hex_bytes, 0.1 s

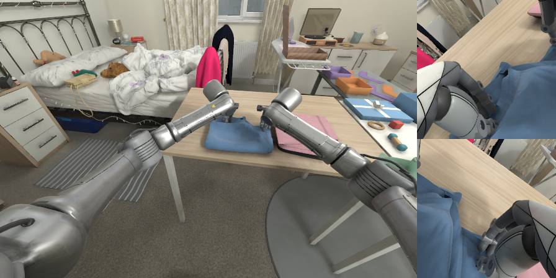R 269 475 642, -5 100 2, 16 -2 99, 6, tips 17 41 133, 24 63 134, 7 64 135, -11 62 131. L 95 469 685, 4 100 2, -42 4 -91, 9, tips 16 -37 135, 25 -62 136, 7 -62 136, -11 -62 132. Base. Camera 1254, 0 65 76, 100 0 0

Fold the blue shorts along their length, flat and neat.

800800800800800800FD87FF7DC80D8008008008008008008008008008218677F77FA808827EAB8077ED809800800800800800800800800800800800800
